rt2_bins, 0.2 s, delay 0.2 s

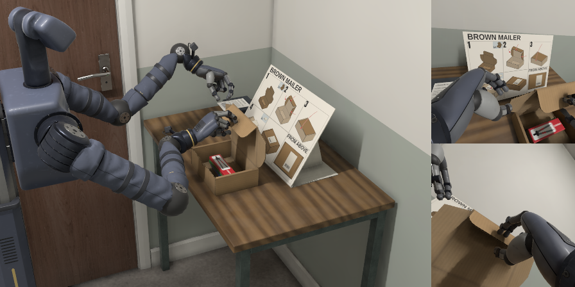R 642 38 185, 92 2 -39, 39 0 92, 28, tips 15 27 124, 26 68 125, 7 71 126, -9 40 60, -21 40 55. L 691 214 212, 1 -71 -70, -100 -2 0, 26, tips 15 -26 125, 24 -67 125, 6 -67 125, -10 -40 66, -22 -39 60. Base. Camera -77 -1608 1140, 33 81 -49, 93 -38 0

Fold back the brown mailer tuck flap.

0 128 128 128 128 128 128 171 128 129 128 128 123 130 128 128 128 128 128 128 128 128 129 128 128 129 128 128 128 186 128 128 128 128 128 128 128 128 128 128 128 128 128 128 128 128 128 128
